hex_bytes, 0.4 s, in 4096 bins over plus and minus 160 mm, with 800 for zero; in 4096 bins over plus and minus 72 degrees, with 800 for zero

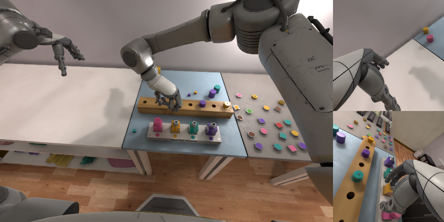R 5 414 377, -1 100 -1, 91 1 -41, 50, tips 13 18 134, 26 84 135, 6 84 135, -11 44 71. L -395 304 507, 0 100 0, -7 0 -100, 104, tips 9 10 133, 25 -112 135, 6 -113 135, -11 -113 131. Base. Camera 538, 0 77 64, 100 0 0

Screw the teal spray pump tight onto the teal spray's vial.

96087B8287FB7FE2EB83E800800800800800800800800800800800800800800800800800800000800800800800800800800800800800800800800800800
